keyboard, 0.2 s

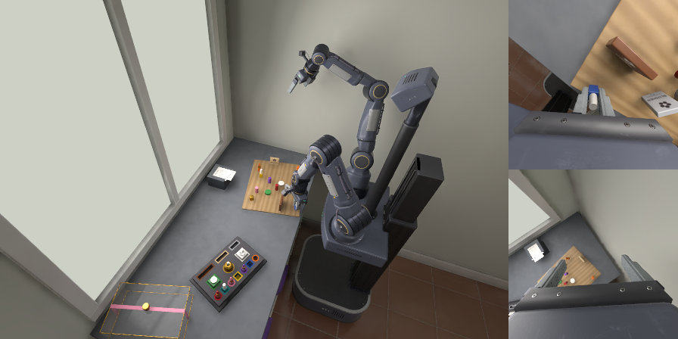R 229 657 1290, -30 88 36, 77 0 64, 105. L 230 1132 891, 0 100 0, -32 0 95, 18. Base. Camera 1169, 0 70 72, 100 0 0

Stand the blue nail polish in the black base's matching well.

L> a2 r14 s2 x18
